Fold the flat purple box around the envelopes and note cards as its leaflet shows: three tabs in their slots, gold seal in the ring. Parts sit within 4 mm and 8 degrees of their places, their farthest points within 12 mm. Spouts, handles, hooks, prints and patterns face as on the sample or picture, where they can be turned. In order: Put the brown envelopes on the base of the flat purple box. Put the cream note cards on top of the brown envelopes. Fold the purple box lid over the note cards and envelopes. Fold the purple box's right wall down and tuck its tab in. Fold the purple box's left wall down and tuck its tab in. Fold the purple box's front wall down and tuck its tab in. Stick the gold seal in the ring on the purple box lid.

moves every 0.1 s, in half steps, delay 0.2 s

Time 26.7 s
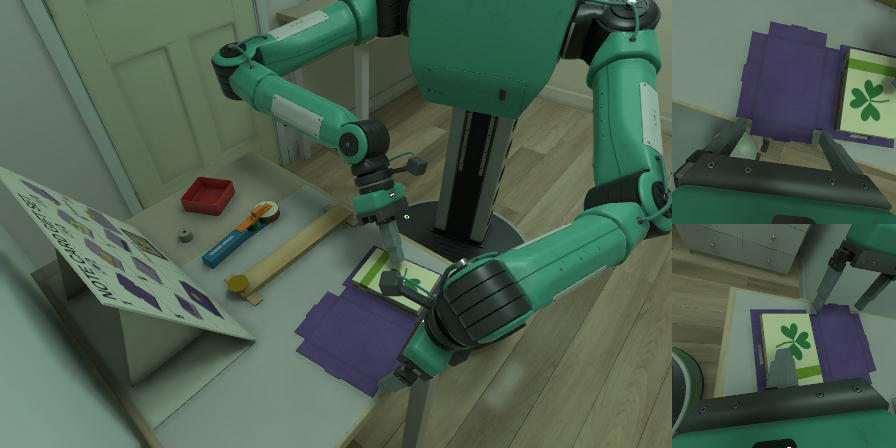C543 R519639374526578442449460424000e442591474 L517645331466591524556499583107e607612374

R502510502 L502508502
R502512502 L502506502500500500496
R502516502
R502518502 L500506500500500500496
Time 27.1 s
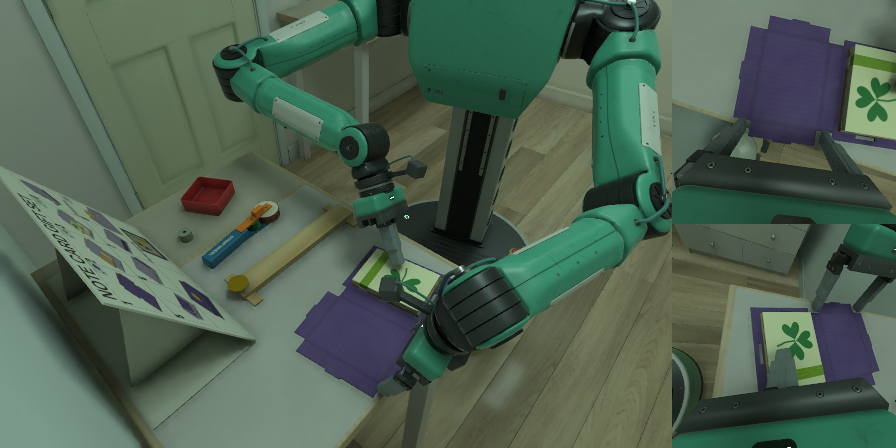C543 R519641374526577442449460424000e442593474 L517647331466591524556499583106e607613374

L498504498500500502496
R502520502
L500504500498500502496
hold
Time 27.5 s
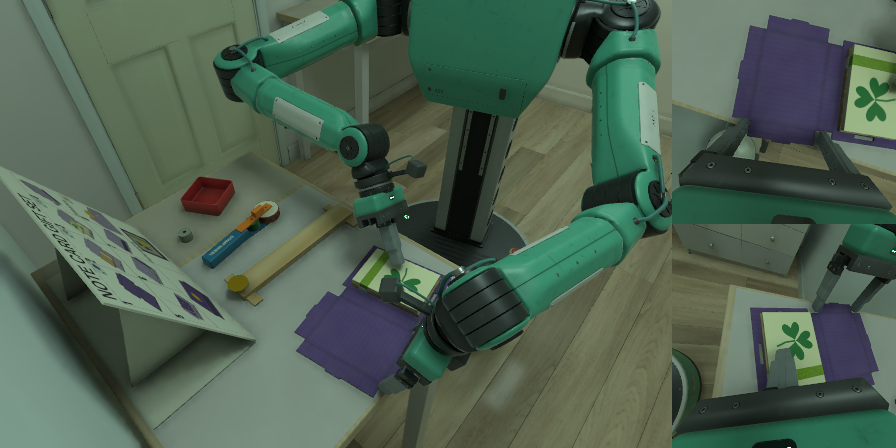C543 R519641374526577441449459424000e442593474 L517648331466591525556498583101e607613374

L500506500498500500496
hold
R500520500504500502500 L500504500498500500496
hold
L498504500498502502496
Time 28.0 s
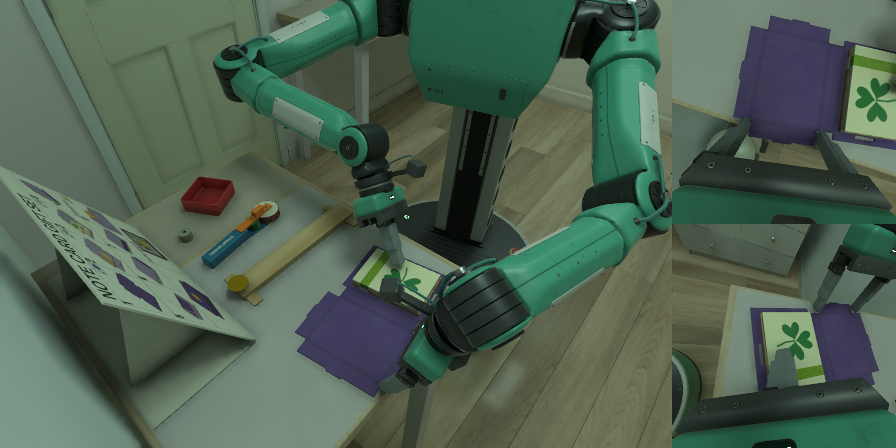C543 R520641375526576441449459424000e442593474 L517648331466591524555498583098e607613374

L498504500498502502505
hold
Le496510506
L500496500490502507500
L500488502481502513500
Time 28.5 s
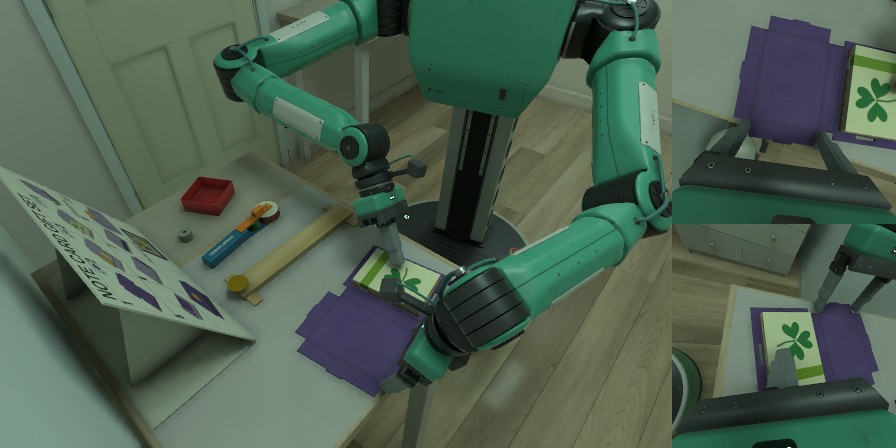C543 R520641375526577441449459424000e442593474 L517647331466591524555498583097e607613374

L500482502473500519500
L502478502471500520500
L502476504471500522500
L504478504471500520500
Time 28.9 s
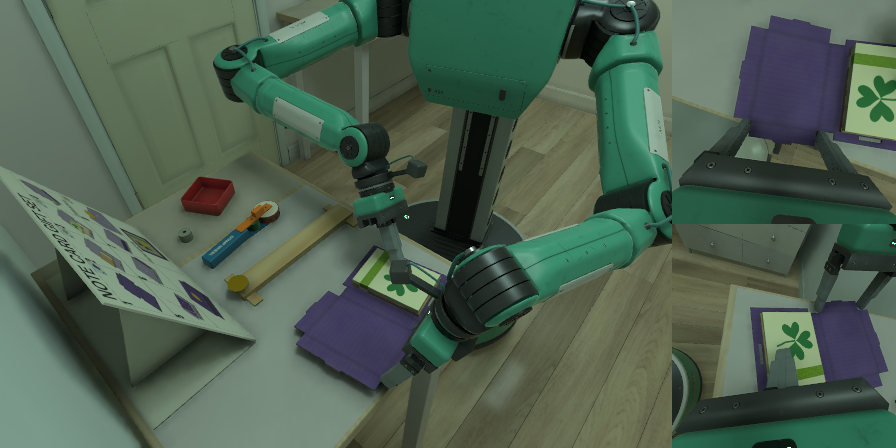C543 R520641375526577442449459424000e442593474 L517645332458590511554516582096e613618375

L504478506471500520500
L506476508471500522500
L508476508471500522500
L507476510471500520500
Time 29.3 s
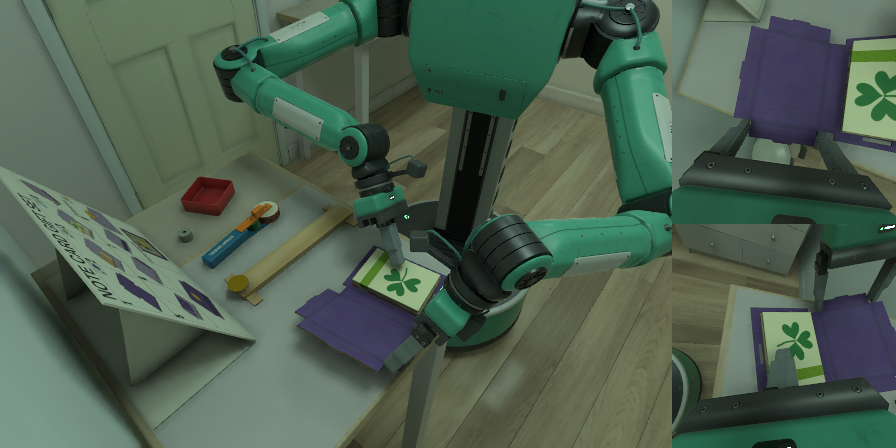C543 R519641374526577442449459424000e442593474 L518641333445583492550541576096e625623375

L507478510471500520500e541530518
L509478513473500521500
L509482511477500517500
L506486508483500513500
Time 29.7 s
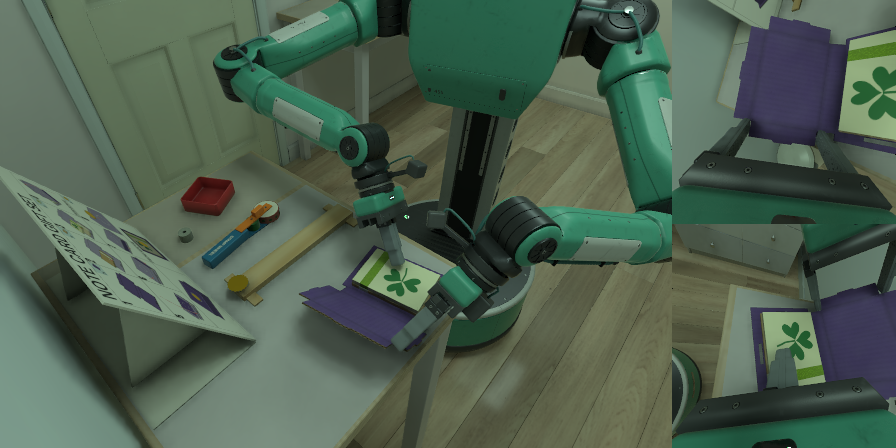C543 R519641374526577442450459424000e442593474 L519636335433570474542564564096e635629378

L504490506492500508500
L502494502
hold
hold
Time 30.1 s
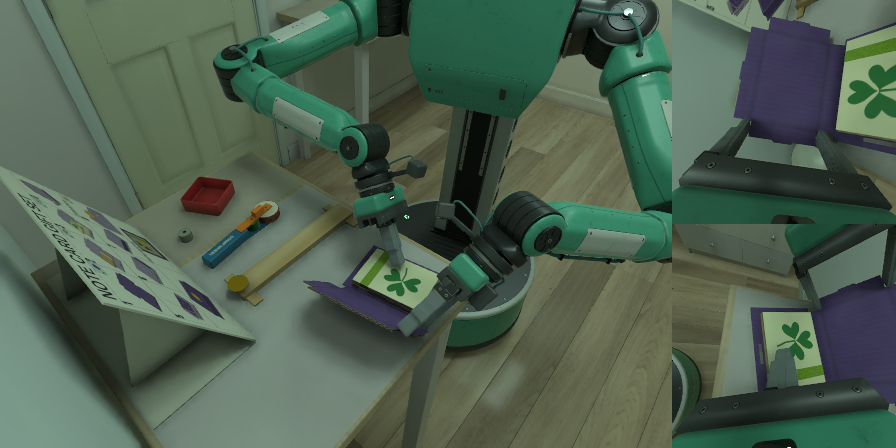C543 R519641374526577441450459424000e442593474 L520634336428562467537574557096e641633381

L498502498506500496490
L496508494517500489500
L493514490527500481500
L491520487533500476500
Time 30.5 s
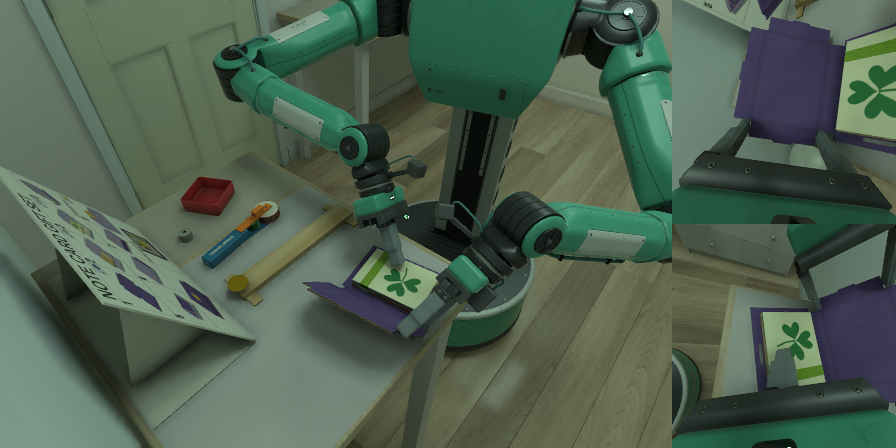C543 R519641374526577441450459424000e442593474 L520635336430564470539570559096e640633381

L491522487535500476500
L493522490533500478500
L494516494523500483500
L498510496515500489514
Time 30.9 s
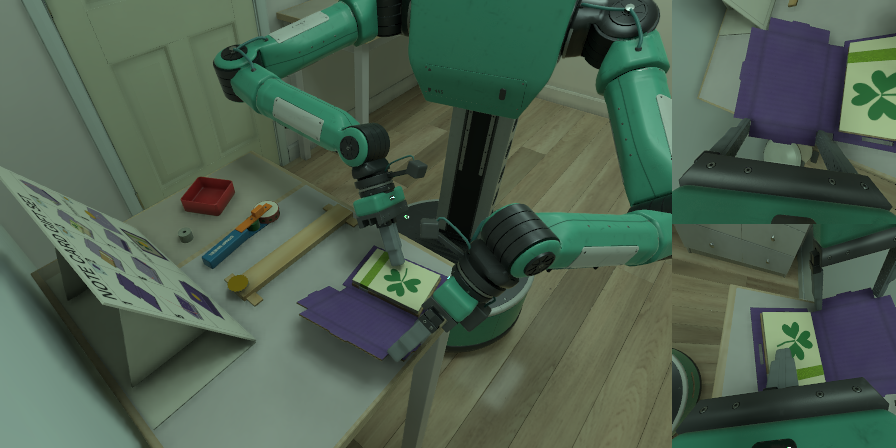C543 R519641374526577441449459424000e442593474 L518639333442580489549546574096e630626376

L498506498506500494500
L500502500
hold
L500496500
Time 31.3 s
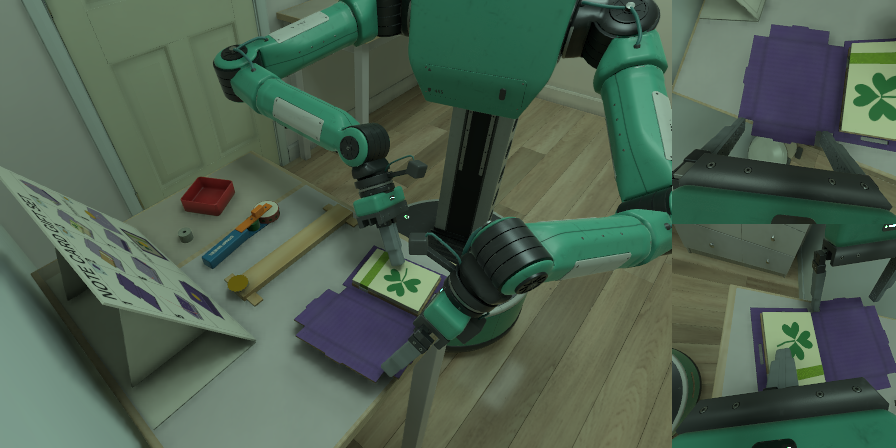C543 R519641374526577441449459424000e442593474 L517641332448585497552534578110e624622375

L500480500
L498464498506500500500
L488458491524502499500
L479466487544504496500
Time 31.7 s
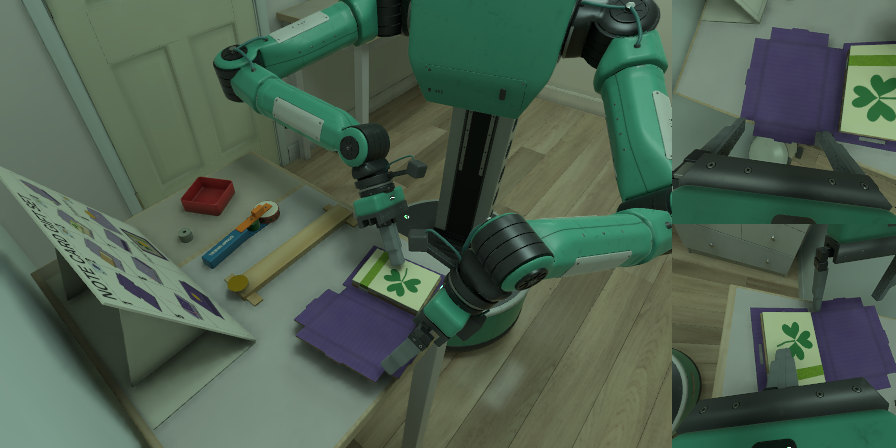C543 R519641374526577441449459424000e442593474 L517638332448585497552535578110e624621375

L471476486556504497500
L471484488558504497500
L470502500546504498500
L467522514528502500500
